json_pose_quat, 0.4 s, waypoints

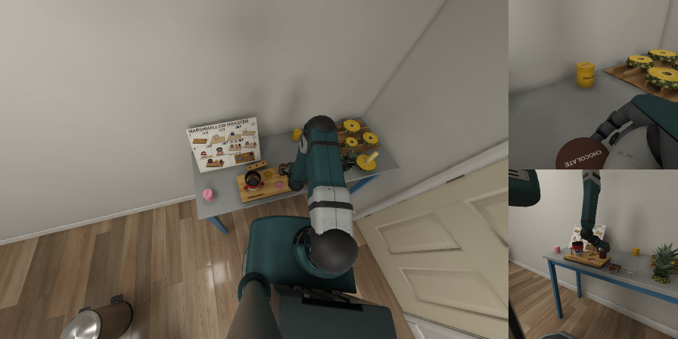R 545 44 942, 38 49 -79, 78 -62 -1, 40, tips 15 10 124, 16 84 126, 6 45 63. Base. Camera 5 180 1871, 48 5 -87, 10 -100 0
{"arm": {"position": [0.545, 0.044, 0.942], "rotation": [0.144, -0.852, -0.409, -0.294], "gripper": 0.040, "thumb": [0.015, 0.010, 0.124], "index": [0.016, 0.084, 0.126], "middle": [0.006, 0.045, 0.063]}, "base": [0.000, 0.000, 0.000]}

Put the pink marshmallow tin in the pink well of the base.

{"arm": {"position": [0.544, 0.043, 0.947], "gripper": 0.047, "thumb": [0.015, 0.004, 0.124], "index": [0.016, 0.090, 0.126], "middle": [0.006, 0.043, 0.072]}}
